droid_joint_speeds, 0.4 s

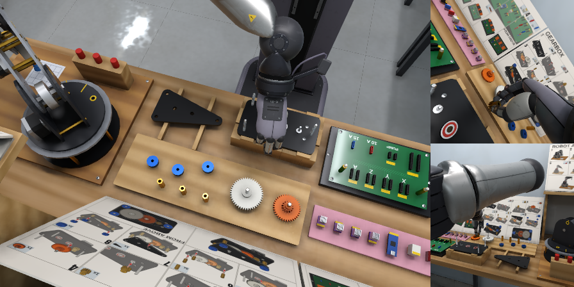R joints 103 31 63 105 -123 -54 79, 529 -3 96, 0 0 -100, 98 20 0, 5, tips 13 30 104, 21 47 105, 5 49 106, -8 35 48. Torso joints 727. Base. Camera 809 -19 661, -39 -14 -91, -31 95 -2

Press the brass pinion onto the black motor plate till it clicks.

[-0.08, -0.27, 0.10, 0.23, -0.11, -0.47, 0.59, 1.00, 0.000, 0.000, 0.000, -0.001, 0.001, -0.003, 0.000, 0.000, 0.000, 0.000, 0.002, -0.002, 0.003, 0.000, 0.000, 0.000]
